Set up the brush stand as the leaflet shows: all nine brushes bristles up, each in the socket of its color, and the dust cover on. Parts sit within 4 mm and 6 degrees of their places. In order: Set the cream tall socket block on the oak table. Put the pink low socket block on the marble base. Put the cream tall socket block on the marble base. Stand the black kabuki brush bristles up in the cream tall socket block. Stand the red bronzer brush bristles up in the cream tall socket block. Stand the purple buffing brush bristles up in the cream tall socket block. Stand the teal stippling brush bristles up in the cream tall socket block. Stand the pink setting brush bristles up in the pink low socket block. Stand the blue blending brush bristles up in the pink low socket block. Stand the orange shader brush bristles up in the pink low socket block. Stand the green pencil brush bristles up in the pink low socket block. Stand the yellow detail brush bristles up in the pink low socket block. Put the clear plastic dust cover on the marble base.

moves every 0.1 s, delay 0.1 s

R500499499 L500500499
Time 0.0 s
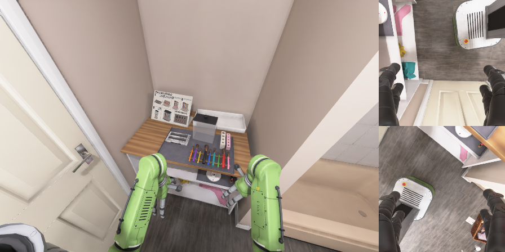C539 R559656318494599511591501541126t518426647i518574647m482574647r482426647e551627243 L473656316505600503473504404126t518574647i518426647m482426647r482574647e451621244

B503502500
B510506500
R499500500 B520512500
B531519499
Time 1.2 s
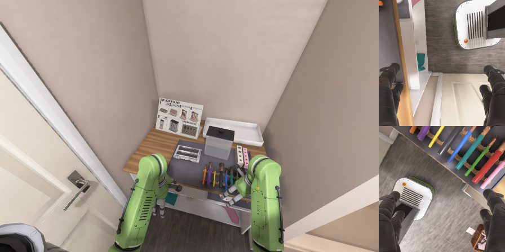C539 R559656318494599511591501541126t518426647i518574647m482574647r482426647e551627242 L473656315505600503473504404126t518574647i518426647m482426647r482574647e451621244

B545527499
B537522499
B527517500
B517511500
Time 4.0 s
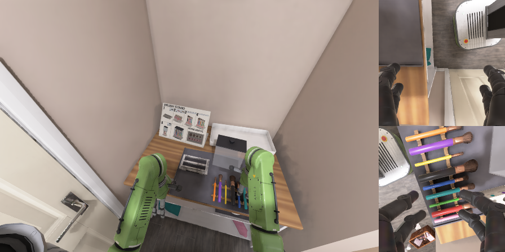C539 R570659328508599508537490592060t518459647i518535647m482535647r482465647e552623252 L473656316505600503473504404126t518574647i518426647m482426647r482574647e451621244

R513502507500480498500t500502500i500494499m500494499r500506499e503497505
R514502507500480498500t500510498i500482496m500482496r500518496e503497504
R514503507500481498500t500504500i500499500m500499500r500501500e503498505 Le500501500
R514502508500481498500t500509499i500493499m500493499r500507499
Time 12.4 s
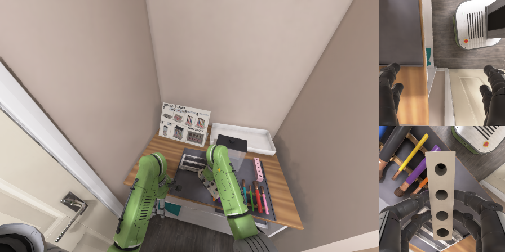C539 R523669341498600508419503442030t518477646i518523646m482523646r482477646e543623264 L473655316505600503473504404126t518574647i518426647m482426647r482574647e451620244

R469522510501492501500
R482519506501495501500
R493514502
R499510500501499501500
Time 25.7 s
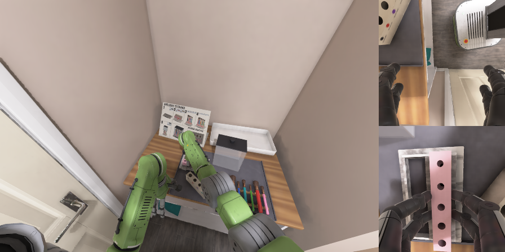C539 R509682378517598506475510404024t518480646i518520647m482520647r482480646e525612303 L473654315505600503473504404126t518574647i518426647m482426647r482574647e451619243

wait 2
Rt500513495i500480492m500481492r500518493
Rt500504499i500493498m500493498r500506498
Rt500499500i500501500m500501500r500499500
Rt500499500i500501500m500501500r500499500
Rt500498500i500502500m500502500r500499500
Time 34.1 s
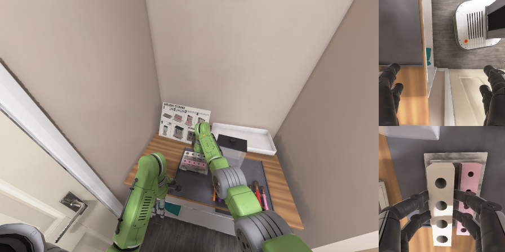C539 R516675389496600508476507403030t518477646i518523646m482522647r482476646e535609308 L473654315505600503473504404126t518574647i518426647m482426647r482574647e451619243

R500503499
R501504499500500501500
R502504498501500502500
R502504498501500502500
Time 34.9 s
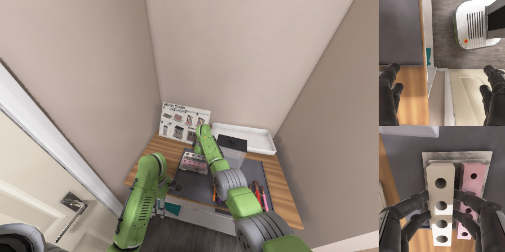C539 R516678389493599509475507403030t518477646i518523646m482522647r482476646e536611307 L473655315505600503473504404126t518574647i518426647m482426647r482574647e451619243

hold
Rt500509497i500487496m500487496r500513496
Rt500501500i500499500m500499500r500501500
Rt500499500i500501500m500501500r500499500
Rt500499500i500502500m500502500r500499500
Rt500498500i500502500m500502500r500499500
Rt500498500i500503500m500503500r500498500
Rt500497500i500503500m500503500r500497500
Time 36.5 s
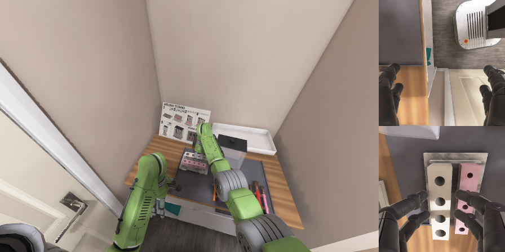C539 R518673386493599510480508402042t518471647i518530647m482528647r482472647e537612304 L473655315505600503473504404126t518574647i518426647m482426647r482574647e451619243

R515494474501483497500m500501500
R518496473501481497500
R520499474500480497500
R521499476500479497500
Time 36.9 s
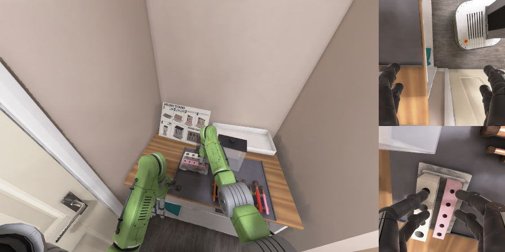C539 R524671376495599510506510401042t519471647i518529646m482529647r482471647e540619295 L473654315505600503473504404126t518574647i518426647m482426647r482574647e451619244

R521500477500479497500
R522501478499480497500
R523502478499480498500
R524502479499480498500
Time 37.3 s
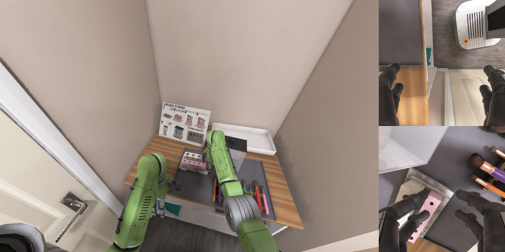C539 R533672367495600508534510407042t519471647i518529646m482529647r482471647e545623286 L473655315505600503473504404126t518574647i518426647m482426647r482574647e451619244

R523502479499480498500
R523502480498480498500
R524504481498480498500
R524504482498480498500
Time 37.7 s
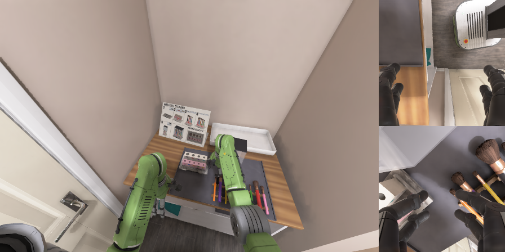C539 R543673359496600506560507420042t519471647i518529646m482529647r482471647e548624280 L473654315505600503473504404126t518574647i518426647m482426647r482574647e451619244

R524504482498480498500
R523504481498480498500
R524505481499480498500
R523506481499480498500
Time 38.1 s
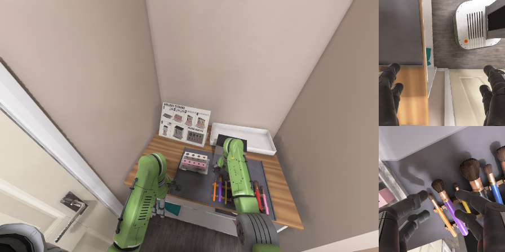C539 R553675352497600503580504440042t519471647i518529646m482529647r482471647e551624274 L473654315505600503473504404126t518574647i518426647m482426647r482574647e451619244

R523506481498480498500
R523507481498481498500
R522507481499481498500
R518508483500484499500
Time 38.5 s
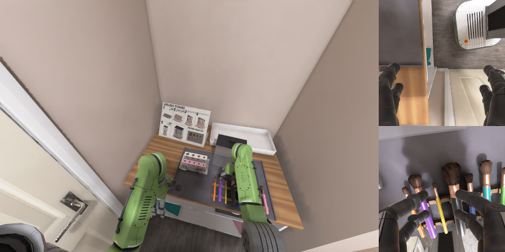C539 R562678344499600501594501465042t519471647i518529646m482529647r482471647e553625268 L473654315505600503473504404126t518574647i518426647m482426647r482574647e451619244

R512508487500488499500
R507506492499493499500
Re500492497
Re499493499
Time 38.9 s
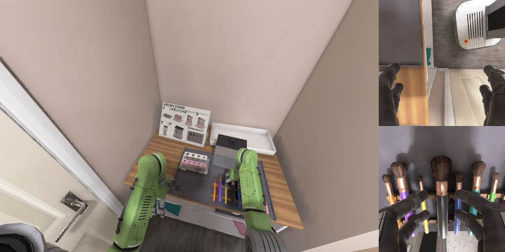C539 R566681341499600500597500476042t519471647i518529646m482529647r482471647e554625265 L473654316505600503473504404126t518574647i518426647m482426647r482574647e451619244

hold
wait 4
R499499499
hold
hold
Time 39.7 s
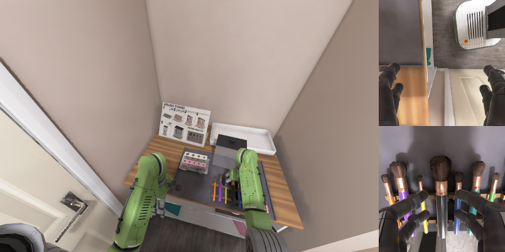C539 R565681341500600500597500476042t519471647i518529646m482529647r482471647e554624265 L473654316505600503473504404126t518574647i518426647m482426647r482574647e451619244

hold
Rt500505500i500495500m500494500r500505500
hold
Rt500505500r500505500
Rt500504500i500495500m500496500r500505500
Rt500504499i500496499m500495499r500505499
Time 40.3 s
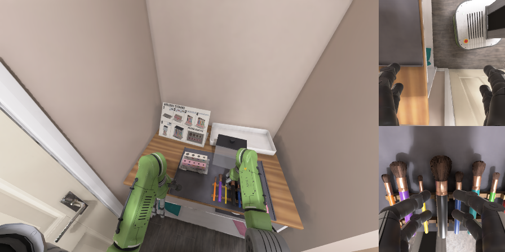C539 R565681341500600500597500476032t519476647i518525646m482523647r482476647e554624265 L473654316505600503473504404126t518574647i518426647m482426647r482574647e451619244

Rt500509497i500488497m500487496r500512496
R499502499t500502500i500498500m500497500r500502500
R498507497501500500500t500498501i500501501m500503501r500498501
R498510497
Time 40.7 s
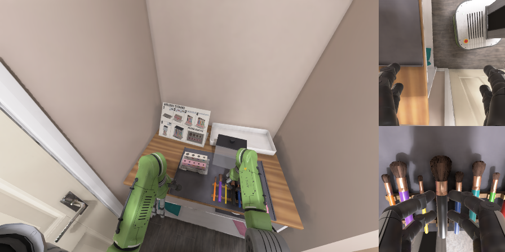C539 R565681341500600500597500476019t518482646i518518645m482516645r482483645e554625264 L473654316505600503473504404126t518574647i518426647m482426647r482574647e451619244

R499511497
R500509499
R500508500
R500506499
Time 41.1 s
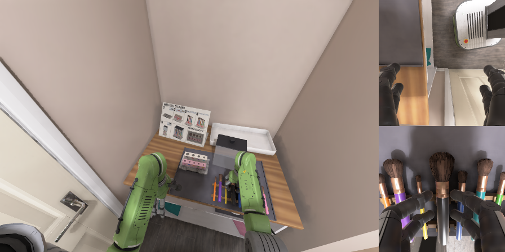C539 R565686340500600500597501476027t519479647i518521646m482521647r482479646e554626264 L473654316505600503473504404126t518574647i518426647m482426647r482574647e451619244

R500503499
hold
hold
hold
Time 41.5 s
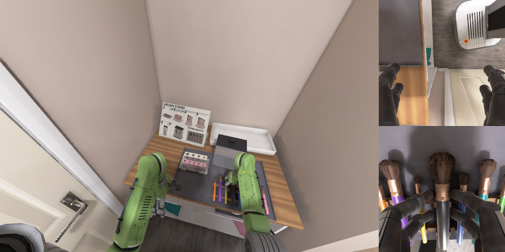C539 R565687340500600500597500476027t519479647i518521646m482521647r482479646e554627264 L473654316505600503473504404126t518574647i518426647m482426647r482574647e451619244

Rt500505500i500495500m500495500r500505500
hold
Rt500505500m500495500
Rt500505500i500500499m500499500r500505500
Rt500503499i500496499m500495499r500504499
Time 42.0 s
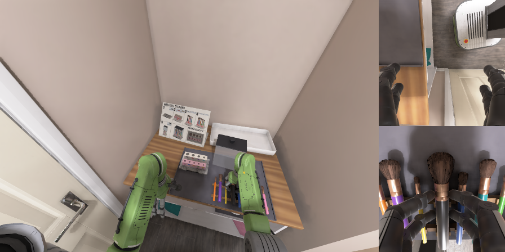C539 R565687340500600500597500476020t519483647i518518647m482518647r482482647e554627264 L473654316505600503473504404126t518574647i518426647m482426647r482574647e451619244

Rt500508497i500488496m500488496r500511496
Rt500512494i500480492m500480491r500517492
Rt500514494i500479491m500478490r500519491
R500496499t500513494i500480492m500479491
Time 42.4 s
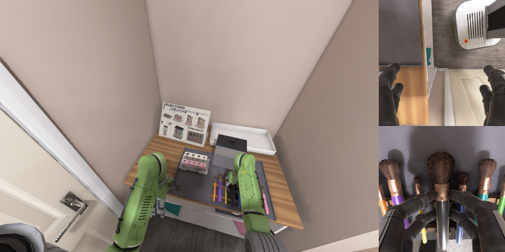C539 R565687340500600500597500476017t519484646i518517646m482517646r482484646e554627264 L473654316505600503473504404126t518574647i518426647m482426647r482574647e451619244

R499490499
R498483501502500499500m500480492
R495478505506500498500
R490476508512500497500
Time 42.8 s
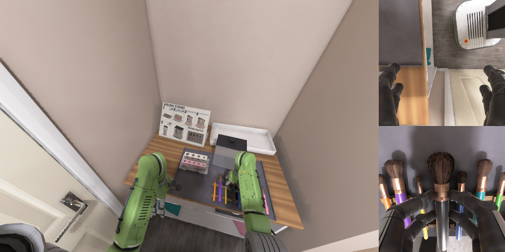C539 R564682341501600503597500476016t519484646i518517646m482517646r482484646e553626262 L473654315505600503473504404126t518574647i518426647m482426647r482574647e451619244

R486477512516501497500
R484479514519501497500
R483482515520500497500
R483485515521499497500
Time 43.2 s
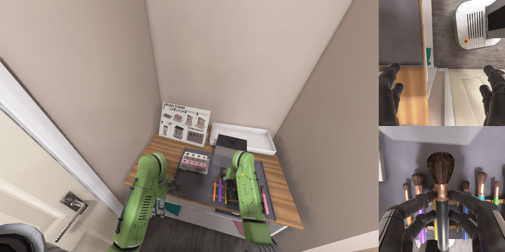C539 R559673347505597526597501475016t519484646i518517646m482517646r482484646e551629255 L473654316505600503473504404126t518574647i518426647m482426647r482574647e451619244

R483486514521499497500
R483486514521499497500
R483487514520499497500
R483488514521498498500
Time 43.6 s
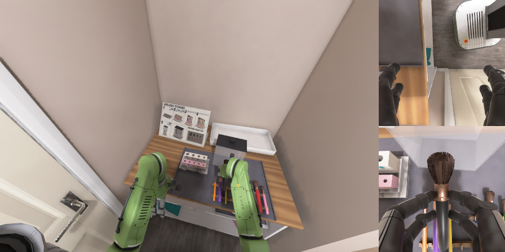C539 R552667354509585552597503477016t519484646i518517646m482517646r482484646e550633246 L473655316505600503473504404126t518574647i518426647m482426647r482574647e451619244

R483488514521497498500
R483488514521497499500
R483489514521496499500
R482490514521496499500
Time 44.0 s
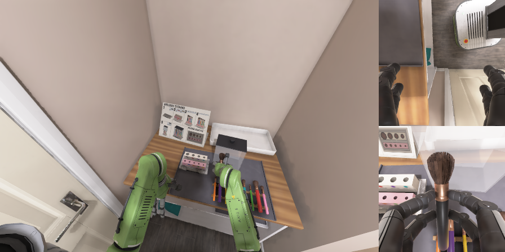C539 R545662361509566574598507482016t519484646i518517646m482517646r482484646e550638240 L473654316505600503473504404126t518574647i518426647m482426647r482574647e451619244

R482490514520495499500
R482489514520494499500
R481490514520494499500
R480491514520493499500
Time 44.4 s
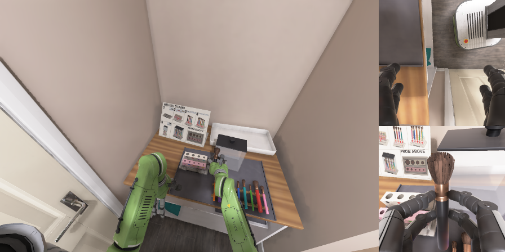C539 R538657368504543590599509492016t519484646i518517646m482517646r482484646e550641237 L473654316505600503473504404126t518574647i518426647m482426647r482574647e451619244

R480491515520492499500
R480491515519490499500
R479491514518489500500
R480492513516489500500
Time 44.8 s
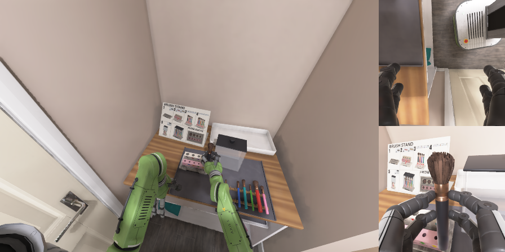C539 R529652375493517598600508506016t519484646i518517646m482517646r482484646e550644239 L473654316505600503473504404126t518574647i518426647m482426647r482574647e451619244

R482494512513490500500
R484494511511491499500
R483493511510490499500
R478493512510486499500
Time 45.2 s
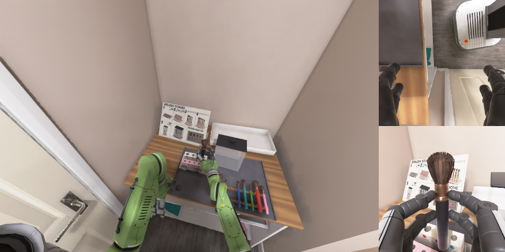C539 R521649380480499598598505520016t519484646i518517646m482517646r482484646e549640245 L473655316505600503473504404126t518574647i518426647m482426647r482574647e451619244

R470493513508481499500
R467496516504479498500
R468499518500480497500
R470505519496481496500
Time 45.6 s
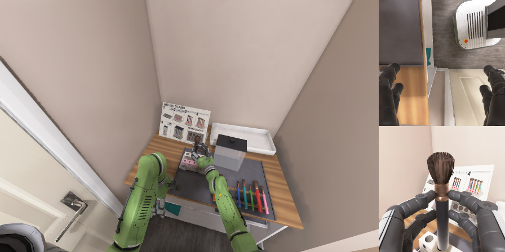C539 R509647387456491590590501544016t519484646i518517646m482517646r482484646e547628260 L473654316505600503473504404126t518574647i518426647m482426647r482574647e451619244

R474508517494485496500
R482511513495491497500
R490510508497496498500
R496506503
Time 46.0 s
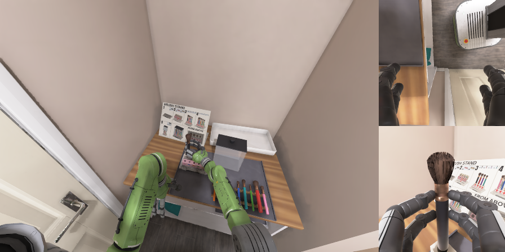C539 R499651392441499581581500559016t519484646i518517646m482517646r482484646e546624271 L473655315505600503473504404126t518574647i518426647m482426647r482574647e451619244

hold
hold
hold
R501500499
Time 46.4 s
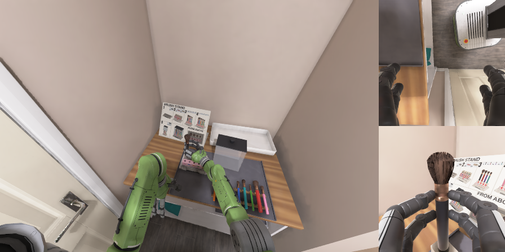C539 R498652393441500580580500559016t519484646i518517646m482517646r482484646e545624272 L473654315505600503473504404126t518574647i518426647m482426647r482574647e451619244

R501502499
R501503498
R501502498
R501502499
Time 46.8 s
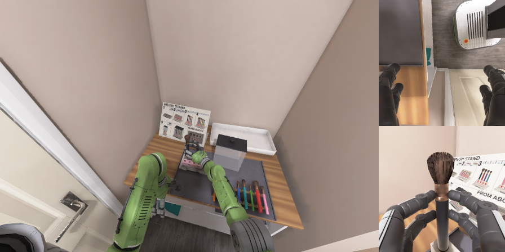C539 R499653393441500580580500559016t519484646i518517646m482517646r482484646e546625271 L473654315505600503473504404126t518574647i518426647m482426647r482574647e451619244

R500504499
R500509499
R500514499
R500517499
